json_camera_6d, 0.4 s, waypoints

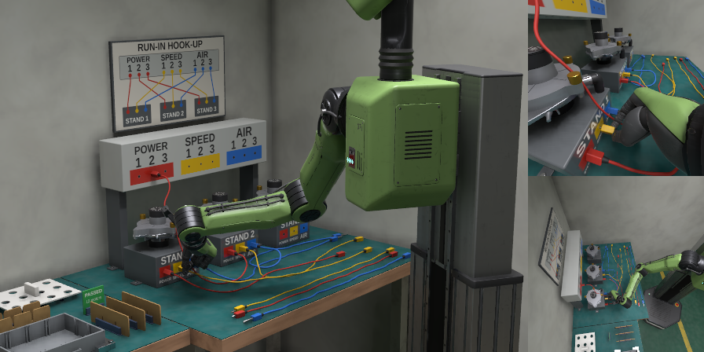R -199 237 2164, -43 74 51, 68 -10 73, 0, tips 8 39 124, 17 57 126, 6 45 65, -10 42 57. Base. Camera 733, -1 -98 -21
{"arm": {"position": [-0.199, 0.237, 2.164], "rotation": [-0.591, -0.663, 0.461, 0.680, -0.102, 0.726], "gripper": 0.000, "thumb": [0.008, 0.039, 0.124], "index": [0.017, 0.057, 0.126], "middle": [0.006, 0.045, 0.065], "ring": [-0.010, 0.042, 0.057]}, "base": [0.000, 0.000, 0.000]}

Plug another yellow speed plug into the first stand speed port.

{"arm": {"position": [-0.197, 0.238, 2.163], "rotation": [-0.592, -0.659, 0.463, 0.680, -0.101, 0.726], "gripper": 0.000, "thumb": [0.015, 0.032, 0.124], "index": [0.016, 0.062, 0.125], "middle": [0.006, 0.044, 0.074], "ring": [-0.010, 0.041, 0.064]}, "base": [0.000, 0.000, 0.000]}
